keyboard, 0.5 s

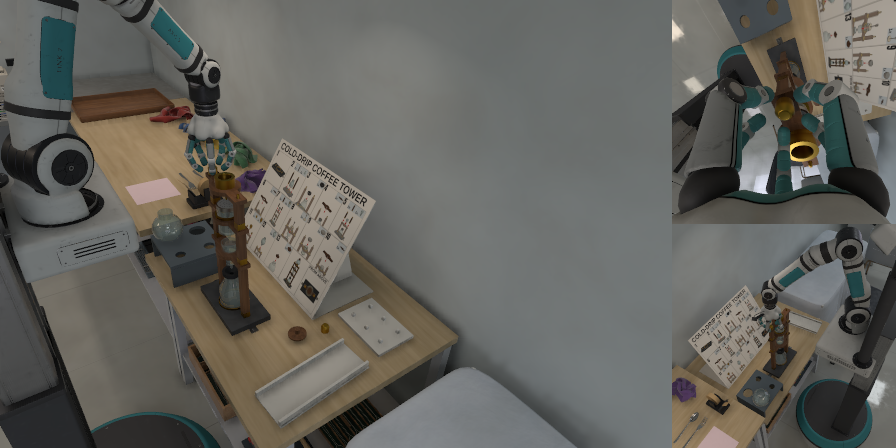R -311 554 1139, 0 100 1, 78 0 -63, 48, tips 0 -32 146, 31 -10 146, 19 26 147, -19 26 146, -31 -10 146. Base. Camera 1012, 3 54 84, 100 -6 0

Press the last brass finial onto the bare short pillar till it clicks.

> d71 r19 w2
